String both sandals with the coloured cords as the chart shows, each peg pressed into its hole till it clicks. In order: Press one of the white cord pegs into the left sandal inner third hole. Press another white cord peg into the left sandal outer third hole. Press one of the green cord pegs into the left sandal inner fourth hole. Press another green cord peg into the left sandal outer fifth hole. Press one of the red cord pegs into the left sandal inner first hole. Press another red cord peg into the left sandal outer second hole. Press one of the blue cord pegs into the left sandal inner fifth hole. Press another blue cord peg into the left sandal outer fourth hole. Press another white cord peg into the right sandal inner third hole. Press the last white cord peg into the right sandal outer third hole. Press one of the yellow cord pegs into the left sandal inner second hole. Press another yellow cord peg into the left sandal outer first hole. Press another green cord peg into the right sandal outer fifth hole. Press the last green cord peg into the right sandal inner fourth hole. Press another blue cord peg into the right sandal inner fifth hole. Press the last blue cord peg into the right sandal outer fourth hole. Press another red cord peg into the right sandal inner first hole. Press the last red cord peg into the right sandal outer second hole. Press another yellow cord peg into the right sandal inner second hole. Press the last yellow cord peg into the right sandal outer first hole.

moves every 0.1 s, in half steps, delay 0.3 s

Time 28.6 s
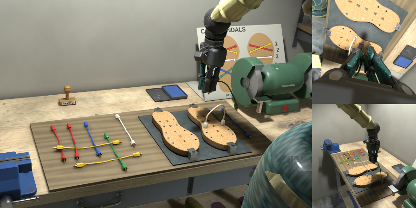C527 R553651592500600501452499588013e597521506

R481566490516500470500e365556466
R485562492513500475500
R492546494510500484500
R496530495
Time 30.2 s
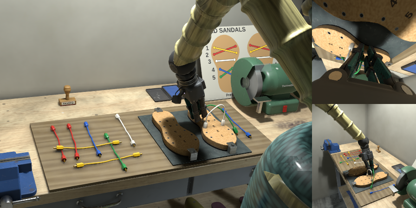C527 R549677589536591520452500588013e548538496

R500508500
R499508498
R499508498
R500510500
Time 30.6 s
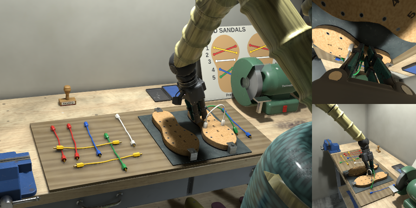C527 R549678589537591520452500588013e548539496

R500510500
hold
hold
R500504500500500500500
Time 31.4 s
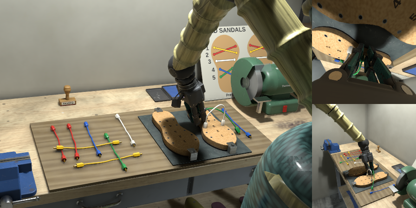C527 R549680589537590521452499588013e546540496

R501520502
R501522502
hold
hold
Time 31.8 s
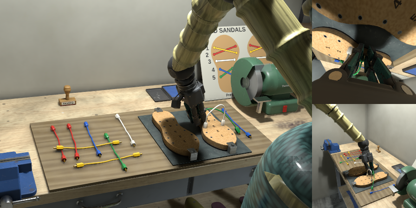C527 R549681589538590521452499588013e545541497

hold
R502508499497500503510
R502502499497500503506
hold
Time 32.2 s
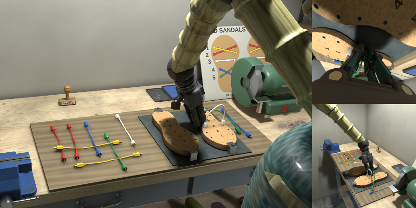C527 R549682589538590521452499588013e544542497

R500494500
R499486498
R495476497
R490452495499506498500e514476485
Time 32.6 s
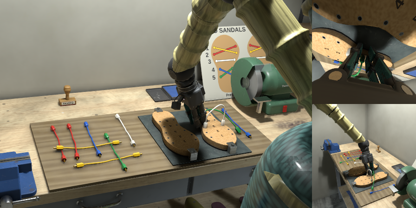C527 R549682589537591520452500588019e546542497

R489428494495512497500
R500414494490520495500
R519416497488528495505
R552440502486532496500
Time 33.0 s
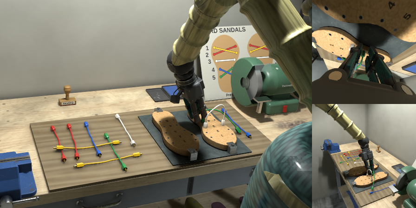C527 R548674589538591518455501589019e547538495

R584470509485532495506
R601498513483532496500e550504555
R605516515485532497500e553512565
R598534513486530496500e545524567
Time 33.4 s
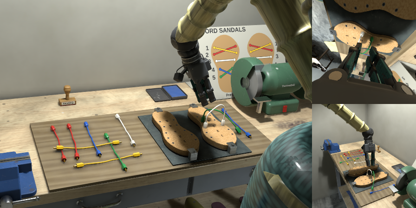C527 R553660588543590505471509595024e553533494

R584544509486526496500
R559544507490520498500
R534536505494512500500
R514518501499506498500
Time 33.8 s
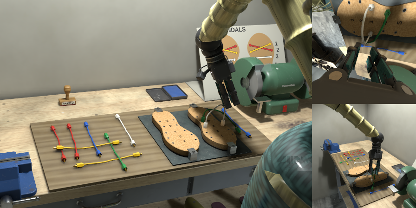C527 R577664591543588482497522598028e564535507

hold
hold
hold
hold
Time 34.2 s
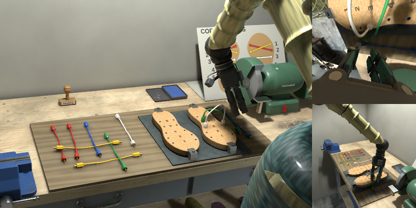C527 R584670592542587475505525597028e568541516

hold
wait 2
R504512499497494505500
R510528499491488511495
R516540497487484516500
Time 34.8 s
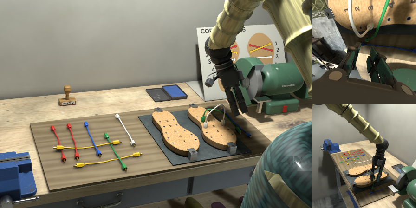C527 R584670592542587475505525597028e567541515

R516548494486482517500
R512546490489488512500
R508536488495494507500
R503524492498496504500e516506513
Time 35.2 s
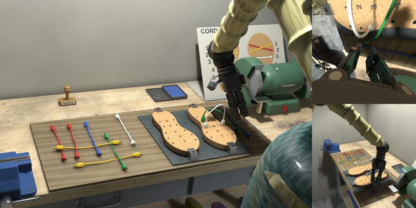C527 R585674592539588474498530595023e573542520

R502514493
R502508496
hold
hold
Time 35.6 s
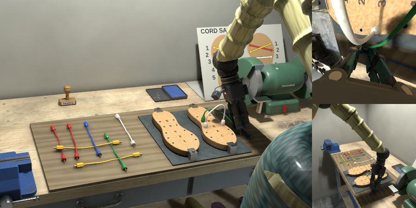C527 R587684590534589471487535593023e579544525

R502498499500500500477
hold
hold
hold
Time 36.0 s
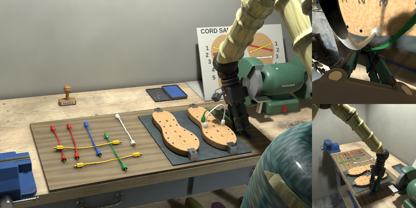C527 R588685590534589471487535593023e579545525

hold
hold
R496488501501500504500
R493474504504498510500
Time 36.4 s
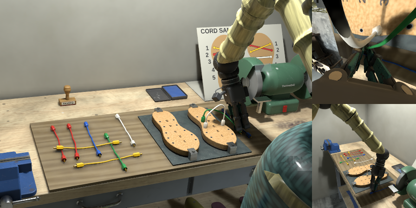C527 R588685590534589470487536593011e579545525

R488454510507494523500
R480442517509492535500
R467450526511494543500
R454470535513494549500e630480509
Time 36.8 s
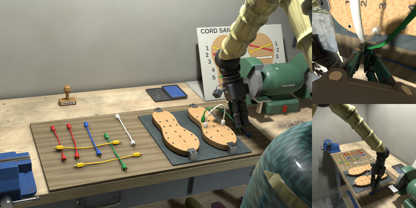C527 R587682590531591472485534593011e582542524

R446488544513496552500e636504525
R441500545512498550500e628524535
R446508541510500545500
R454514535507500536500
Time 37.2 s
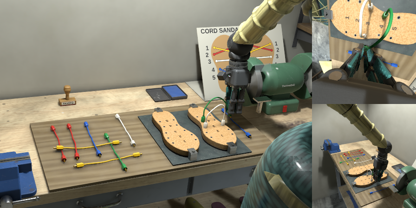C527 R578672597499598482470517594011e604534523

R469516522506500522500
R482514510504502510500
R491508502
hold
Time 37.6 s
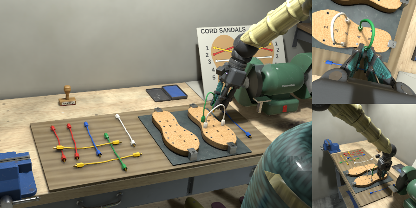C527 R568675605470595487467502594011e626541531

hold
hold
hold
hold
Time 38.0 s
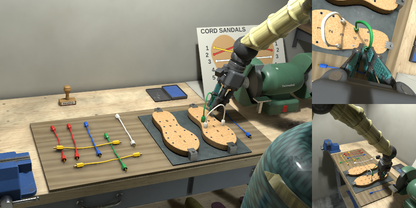C527 R566676606468594489468500595011e629543533

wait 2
R499504498
R497508500
R497510500
R500508500
R502506499
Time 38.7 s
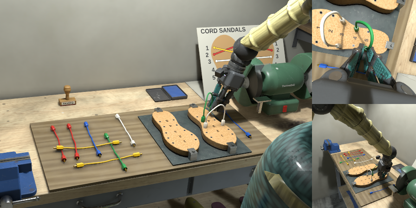C527 R566677606468594489468500595011e629543533

R499506498
R499508498
R499510498
hold
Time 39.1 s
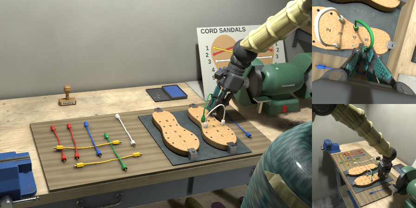C527 R566679607468594489468500595011e628544534

hold
R499506498
hold
hold
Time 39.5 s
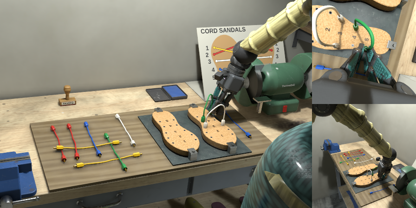C527 R566680607467594489468500595011e628545534

R499512498
R499518498
R499520498
R499522498
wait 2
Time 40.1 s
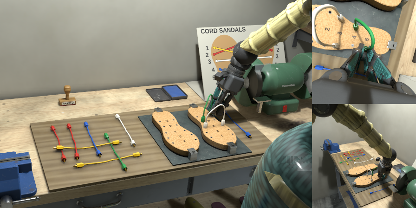C527 R566680606467594489468500595011e629546535

R499508498500500497510
R499502498500500497508
hold
R499494498
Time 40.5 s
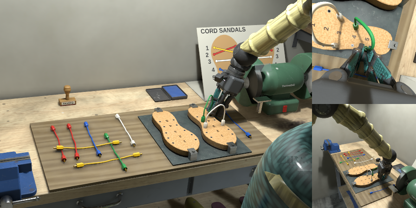C527 R566681607467594489468500595011e629546535

R500484497
R503472500500500500500
R508446503
R508420503500504503500e524466469
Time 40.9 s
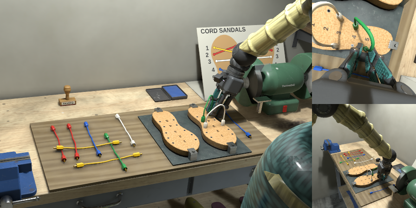C527 R566681606468594489468500595019e628546535

R496404498498512507500e527460464
R479406494496522511504e520458462
R446430486496528514500e504464468
R415458478497532515507e489476478
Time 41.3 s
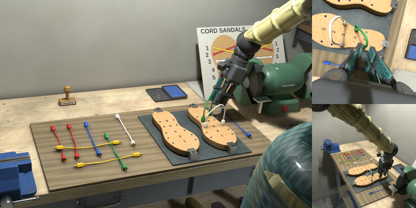C527 R568668607466593490470500595020e631540530

R397482473497534518500e477484486
R390496471499534520511e472490492
R390504468500532518500e472496498
R390506468502532517504e470498499
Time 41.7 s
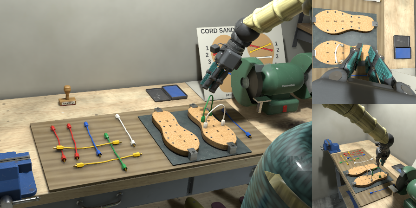C527 R554655604454589496492500600020e632533523

R387506468503534519500
R386504466506534519503
R386504466506534519500
R387506468507534518503
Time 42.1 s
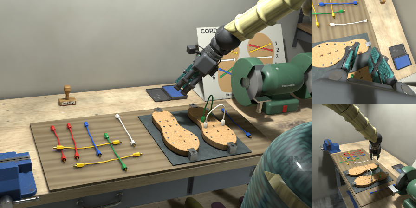C527 R533655598445583507513500599035e624531522

R389506466507534518500
R386506466509534516500
R389506466509532516500
R386506466512532516500e427532516
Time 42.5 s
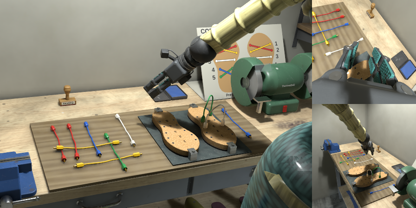C527 R505656591439574528541500591041e614532523

R386506466513534515500
R386506466512532514500
R388508465513532512500
R389512466515532514500e369534471
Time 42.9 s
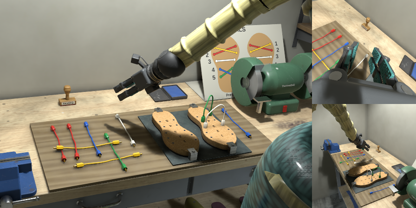C527 R481657584441565548563500578041e599537525

R393528468515532511500e361546464
R401544472516532510500e362562466
R420566474515532508500e370578469
R439580481513528509500e384586476
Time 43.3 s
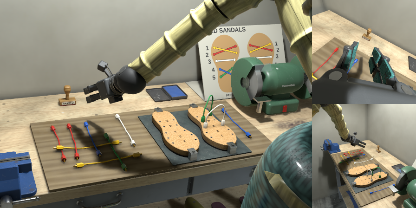C527 R460659578448556565578500563041e573543520

R460570487511520506500e415576484
R478550493508512503500
R493526495504506502500
hold
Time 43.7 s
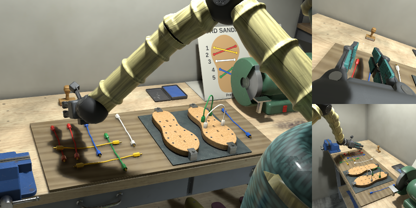C527 R441674573463545581591501541041e546558514

hold
R499502498
hold
hold
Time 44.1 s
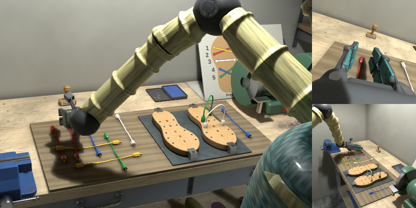C527 R439678573466542584593500538041e539565513

hold
R498510501500500500489
R495522504500498500484
R494530508
R495528512500498500500
